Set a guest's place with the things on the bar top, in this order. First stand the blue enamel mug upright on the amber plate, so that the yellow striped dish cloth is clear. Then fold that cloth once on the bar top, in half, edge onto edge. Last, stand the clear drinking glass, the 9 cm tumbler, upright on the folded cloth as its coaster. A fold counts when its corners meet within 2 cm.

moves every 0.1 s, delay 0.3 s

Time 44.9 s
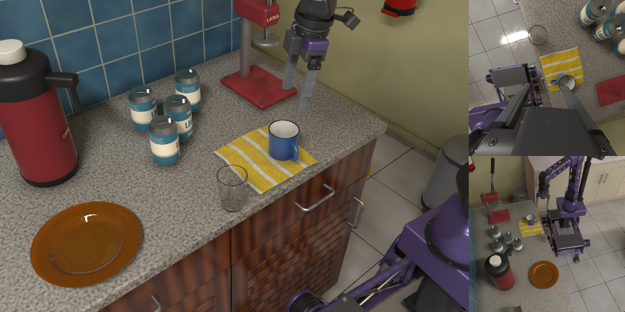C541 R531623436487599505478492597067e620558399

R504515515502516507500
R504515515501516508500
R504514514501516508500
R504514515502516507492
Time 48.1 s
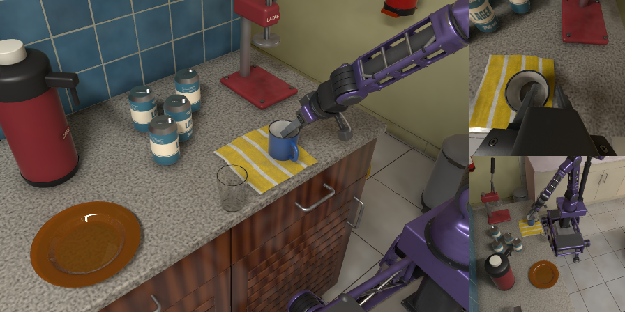C541 R536668469466582546580500560036e613558403

hold
hold
hold
R500499500
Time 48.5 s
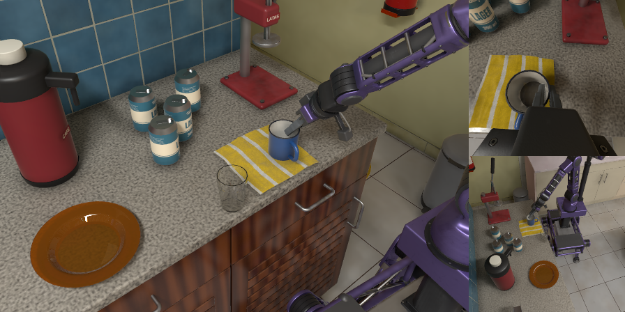C541 R536668469466582546580500560008e613558403

R500491501
R500482501
R500474500
R500472500
R500482500
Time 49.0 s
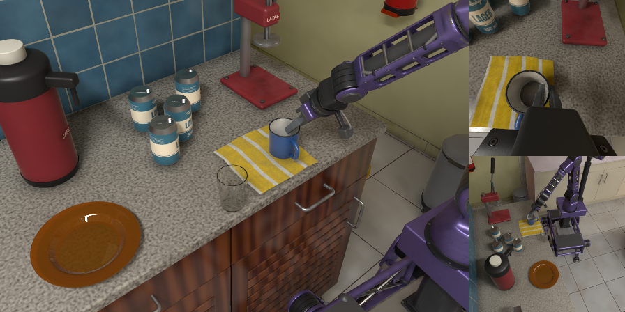C541 R536663469466582546580500560008e615558401

hold
R500500500
hold
R498498499
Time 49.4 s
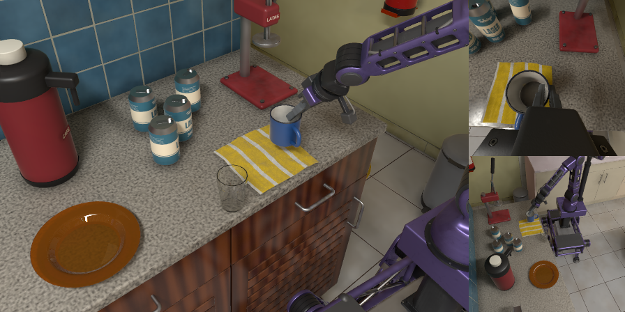C541 R536657469466582546580500560008e620558398

R491493494
R482488487500499500500
R472481481500497500500
R466477477500496501500
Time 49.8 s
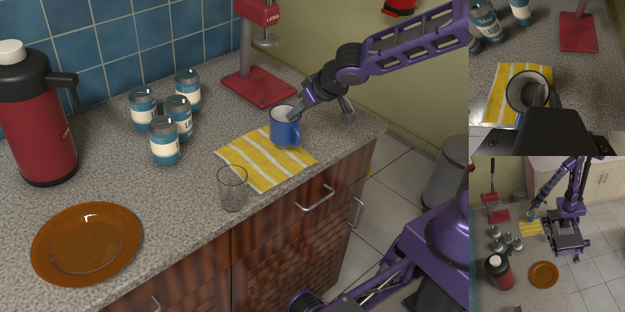C541 R535656468466582546580500560008e619558398

R462476474500496501500
R461478473499496500500
R459481473499496500500
R458484472500495501500
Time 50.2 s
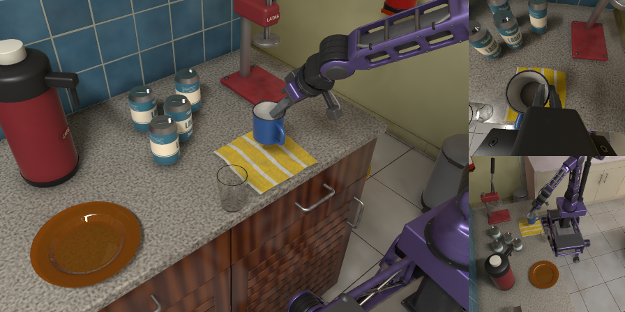C541 R521647458463582545577500564008e617558398

R457488471500495501500
R457491471500496500500
R457495471500496500500
R456498470500496501500e469508508
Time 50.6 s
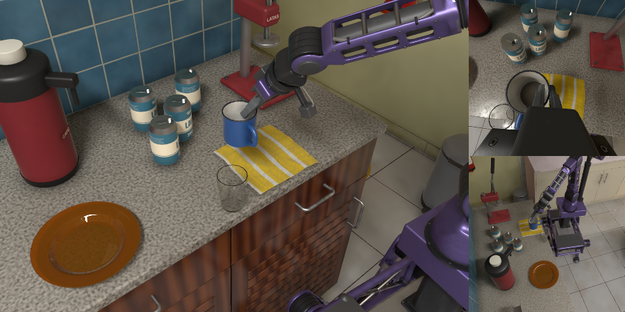C541 R503640446461582542573500568008e609559400

R457500470500496501500
R457502471500496500500
R457505470500495500500
R456508471500495501500
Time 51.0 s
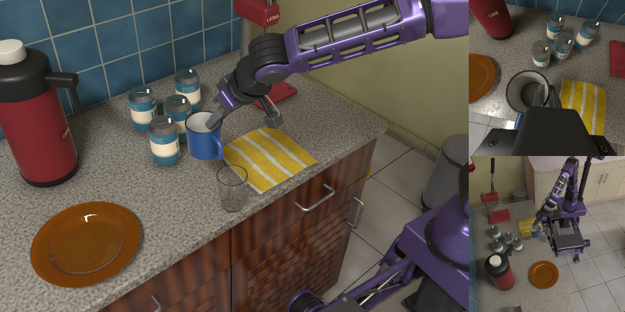C541 R484639434459582540569500572008e595562403

R457510471500496501500
R458512471500496501500
R458515471500496500500
R459516472500495500500
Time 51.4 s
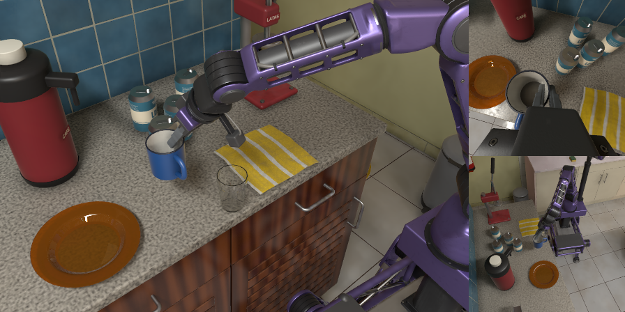C541 R463642419456582537564500577008e579569403

R459517472500495501500
R460517473499496501500e464533493
R459518472499496501500e463538492
R460519474500496501500e465541488
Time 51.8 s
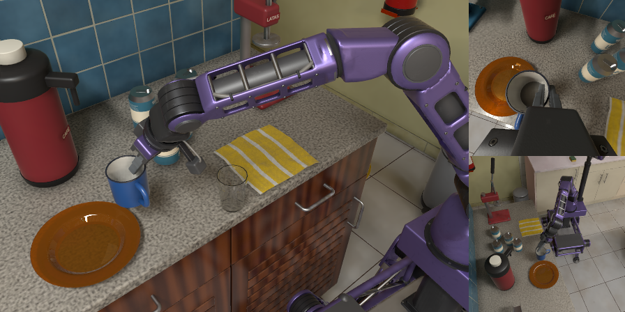C541 R445649407454582534559500581008e562581400

R466521476500496501500e470539486
R474523482500497501500e476534488
R485523491
R494521496
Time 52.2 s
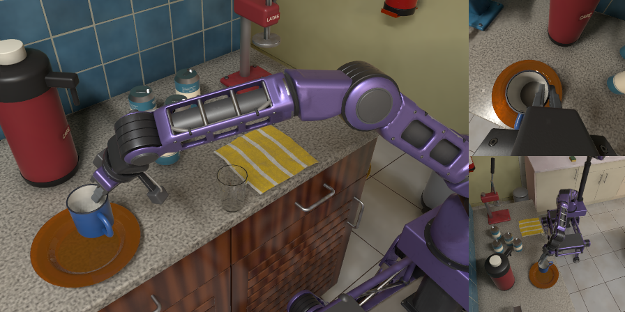C541 R431657397452582531555500584008e547598395

R499516500
R500511500
hold
R501502500
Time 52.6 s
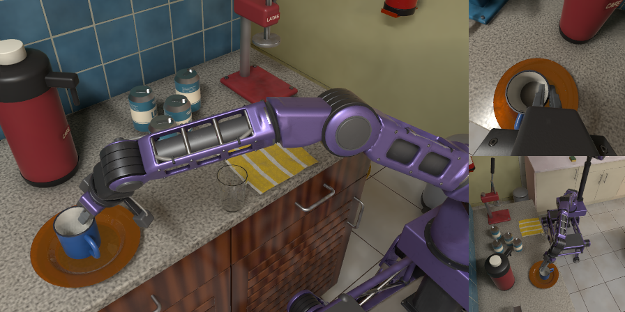C541 R427666395451582531554500584008e543605393

hold
hold
R500502500501500499528
hold
hold
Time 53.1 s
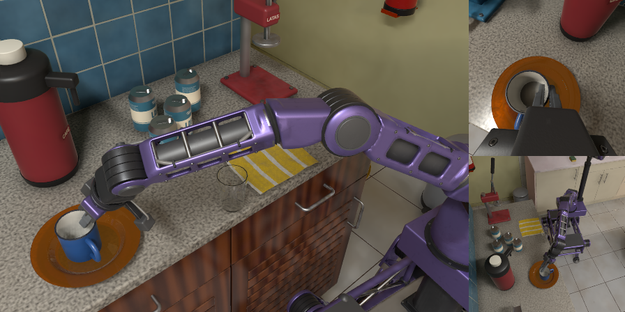C541 R427667395451582530554501584008e543605393

R500499501
R500498500
R503489499
R508478497
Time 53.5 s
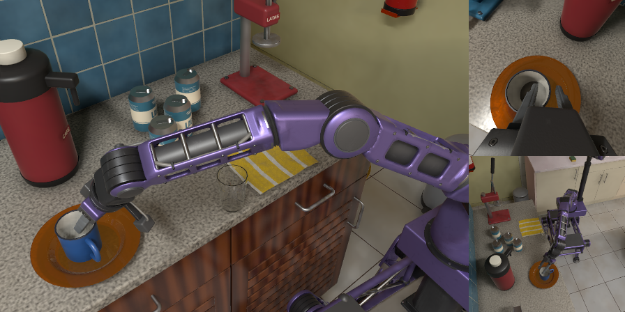C541 R427668395452582531554500584036e543605393

R516471500499501499500
R524473507498501498500
R533485518497502497500
R539499526496504495500
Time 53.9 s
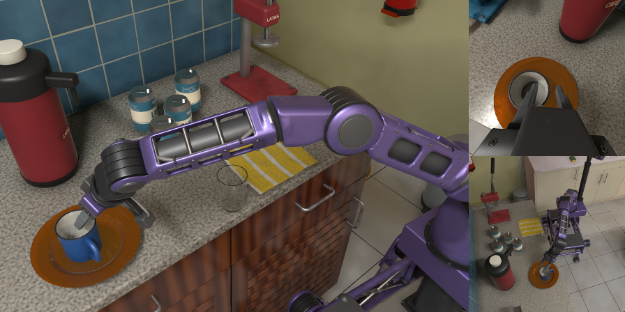C541 R429661394452582531554500584036e546600393

R542507530495504494500e526471524
R542508531495504495500e527474524
R543507531495504495500
R542508530495504494500
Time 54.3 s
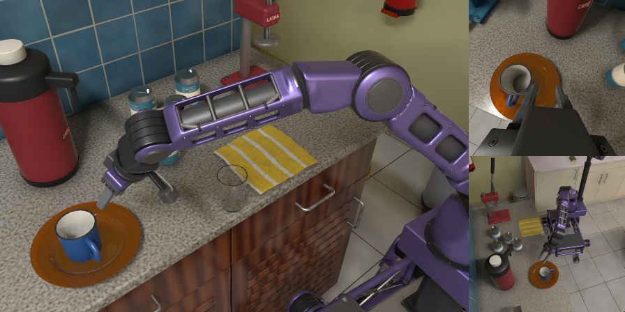C541 R446657404459587528558501582036e558585401

R542507531495505494500
R542507531495505494500
R542506531495504494500
R542507531495504495500
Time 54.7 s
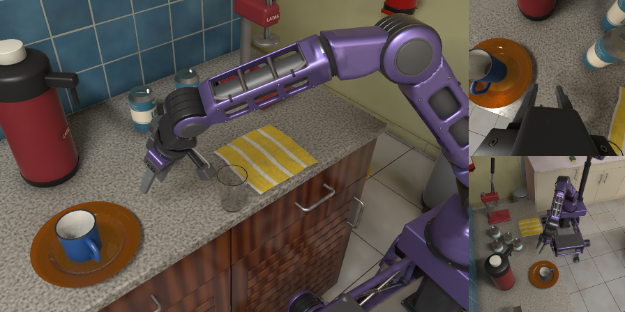C541 R462660416466591524562503578036e569576409

R542507530495504495500e524489514
R542507531495504494500
R542507532496504494500
R542507530496504494500
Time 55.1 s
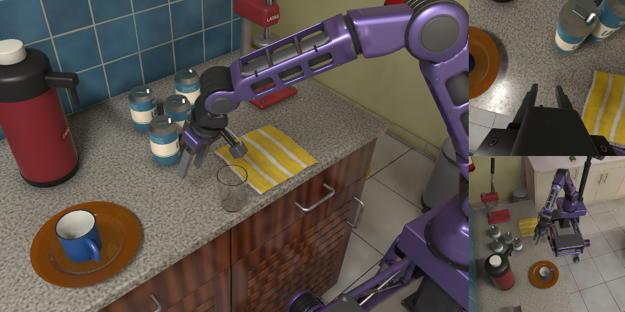C541 R481663429474595519567503574036e580570414

R542506530495504495500
R542507531495504495500
R542507531495504494500
R542507531495504494500
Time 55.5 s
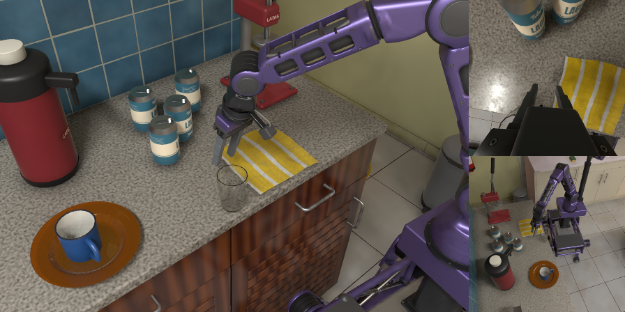C541 R499666442483597514572503570036e589567418

R542506531496504495500e514498510
R542506530496504495500e513499511
R541506529496504495500
R538506527496504495496
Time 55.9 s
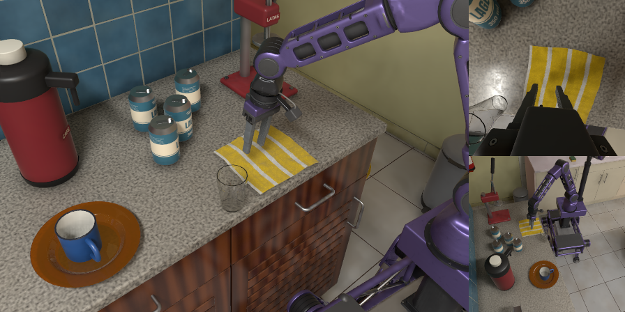C541 R517669456491599507576502565036e596565421

R530505522497503496500
R520504515497502497500
R510502507
R503500503
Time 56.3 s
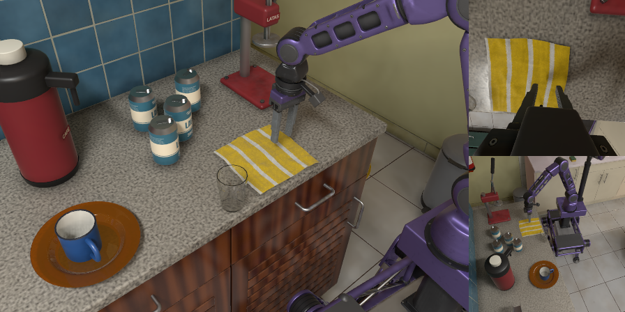C541 R534671468498600502580501560032e600565425

hold
hold
hold
hold
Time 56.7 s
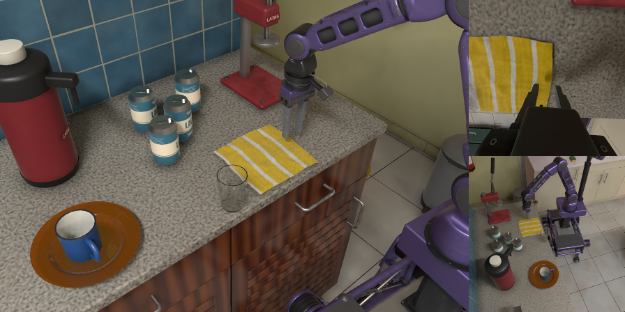C541 R538672471500600500580500559032e600566426

R503509500
R505517500
R505519500
R502516499
R501512500
R500509500
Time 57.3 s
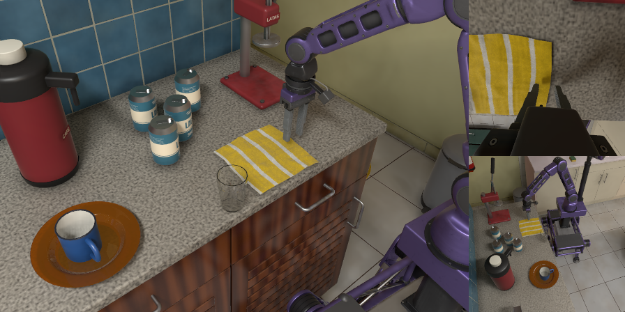C541 R539677471500600500580500559032e599567427

hold
R501508500
hold
hold
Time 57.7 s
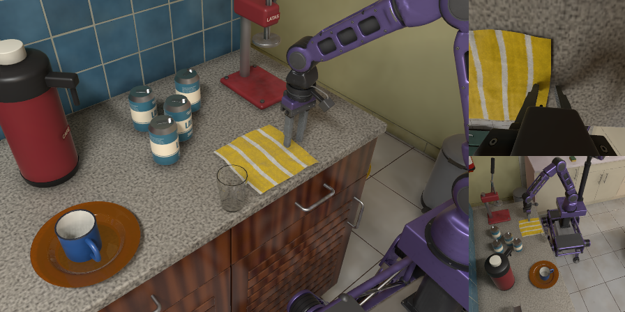C541 R539680471499600500580501560032e599567428

R500505500501501499493
R500503499501501498487
R499503499
R500503500500500499490
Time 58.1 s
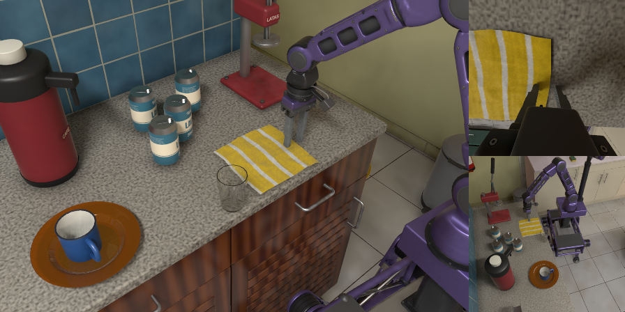C541 R539680471499600500581501559032e599567428

R500503500500500500490
R500503499500500500496
hold
R500503499500500499505
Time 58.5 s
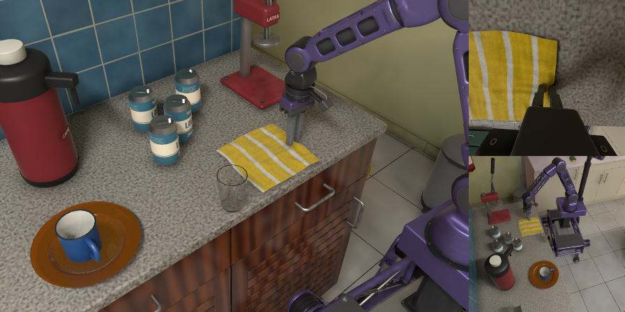C541 R539680470499600500581501559004e598567428

R500503499500500499495
hold
hold
hold
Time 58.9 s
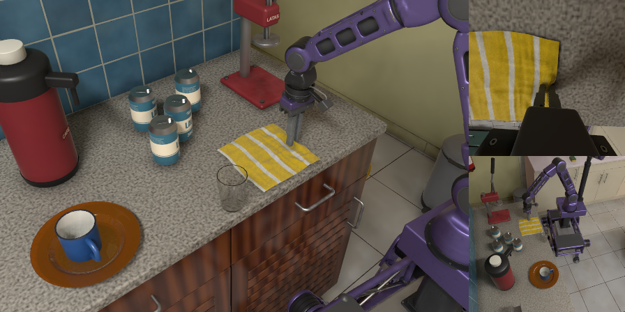C541 R538680470500600500581500559002e598567428

R500499499
R499492498
R493485495
R485482489
R478484484
R475488481e494501498
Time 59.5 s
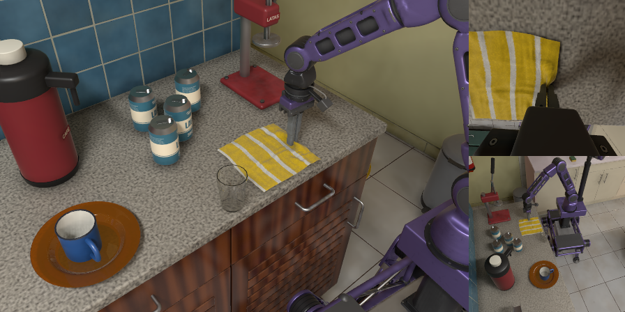C541 R538677469500600500581500559002e598566426

R472493480
R471497479
R471500479
R473502480
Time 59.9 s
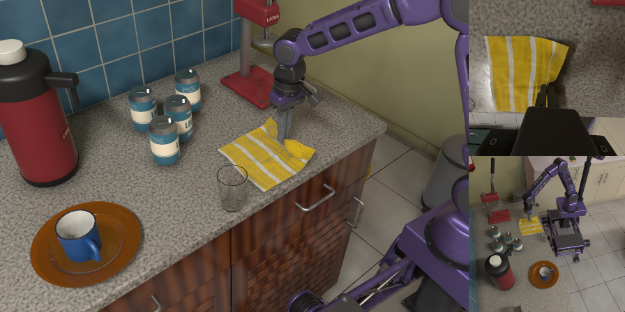C541 R527671461500600500581500559002e596567425

R476503482
R479503484
R485502489
R493502495
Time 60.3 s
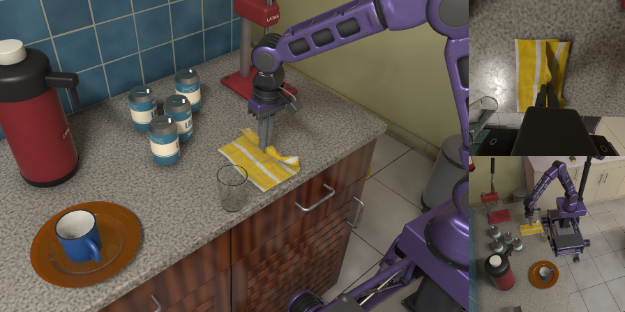C541 R517671454500600500581500559002e589569425

hold
hold
hold
R494502496500498500500
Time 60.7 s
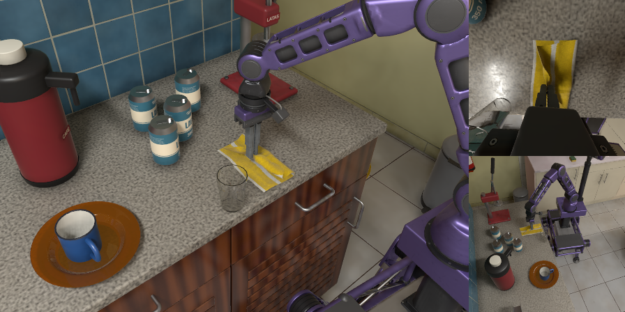C541 R511672450500600500581500559002e586570425

R487505492500497500500
R486507492
R489507494500499500530
R494505496
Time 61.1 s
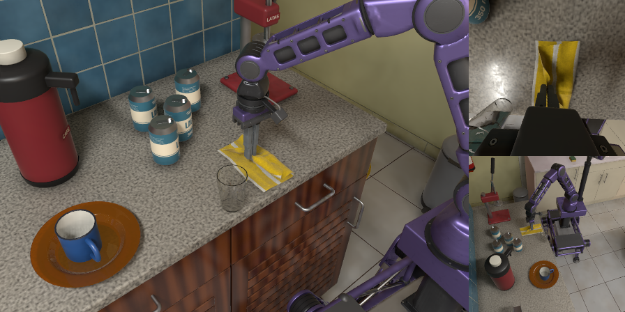C541 R509673448500600500579500561002e584571425

hold
hold
hold
hold
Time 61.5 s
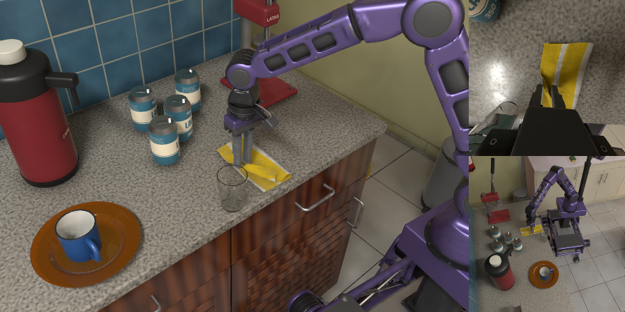C541 R506675446500600500579500562031e582573425

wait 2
R500491501
R501483502e508496500
R510483506500501500500
R518489511500502500500
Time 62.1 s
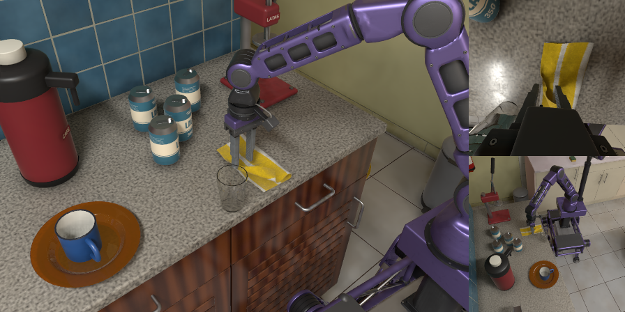C541 R506674447500600500579500562032e582573425

R519494512500502500500
R514499509500502500500
R507500505
hold
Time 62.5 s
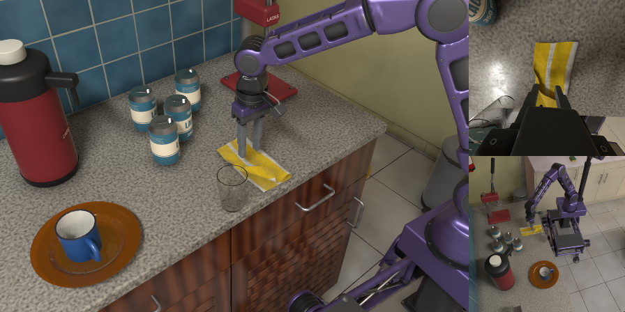C541 R512669450500600500580500560032e588570424

hold
R500500500500500500468
hold
hold
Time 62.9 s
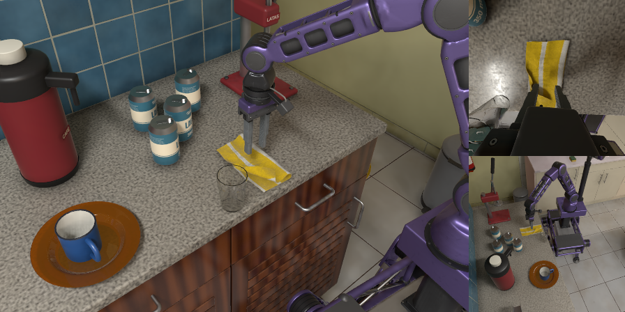C541 R514669452500600500581500559032e589569424

hold
R500502500
R500509500
R501517500
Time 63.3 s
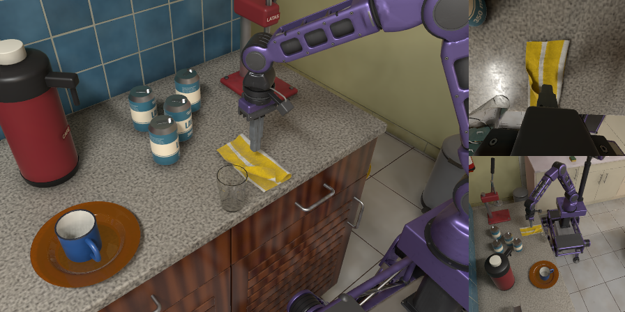C541 R514669452500600500581500559000e589569424

R501522499
R501521495
R501513487
R502504479
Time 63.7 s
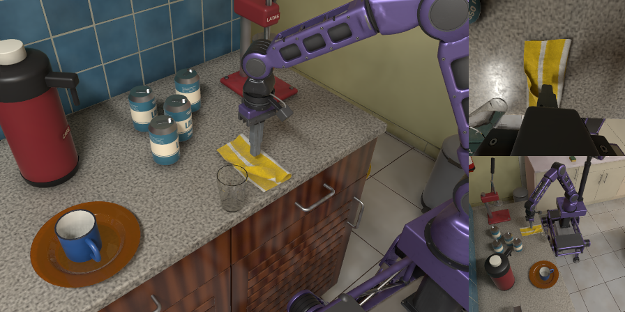C541 R514675451500600500581500559000e587570425

R502500476
R502499475
R502498475
R502495476
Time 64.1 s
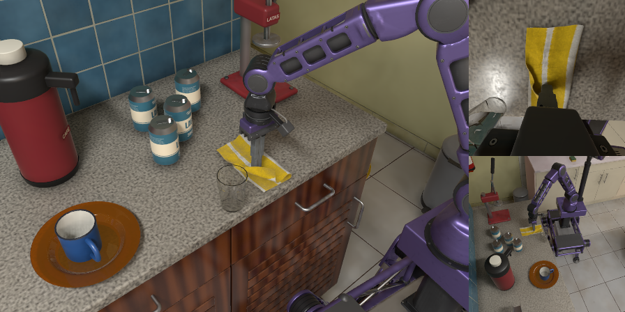C541 R515678444500600500581500559000e587569423

R502493478
R500489482
R495481495e505498499
R490475508
